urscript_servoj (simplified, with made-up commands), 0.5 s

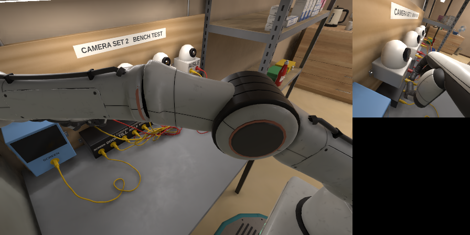R joints -39 54 41 -88 120 91, 738 303 989, 37 -11 -92, 4 -99 13, 0, tips 27 52 155, 26 78 157, 9 64 88, -14 62 78, -32 60 71. Torso joints 438. Base. Camera 240 401 1344, 55 -55 -63, -71 -71 0
servoj([-0.6883, 0.9454, 0.7140, -1.5390, 2.0979, 1.5881])
rq_move(255)
set_thumb([0.027, 0.052, 0.155])
set_index([0.026, 0.078, 0.157])
set_middle([0.009, 0.064, 0.088])
set_ring([-0.014, 0.062, 0.078])
set_little([-0.032, 0.060, 0.071])
set_torso([0.438])
set_base([0.000, 0.000, 0.0000])

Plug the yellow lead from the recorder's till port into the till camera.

servoj([-0.6793, 1.0248, 0.5723, -1.5779, 2.1458, 1.5031])
set_thumb([0.029, 0.077, 0.140])
set_index([0.031, 0.055, 0.141])
set_middle([0.009, 0.064, 0.089])
set_ring([-0.015, 0.062, 0.079])
set_little([-0.031, 0.060, 0.072])
set_base([0.000, 0.000, 0.0002])
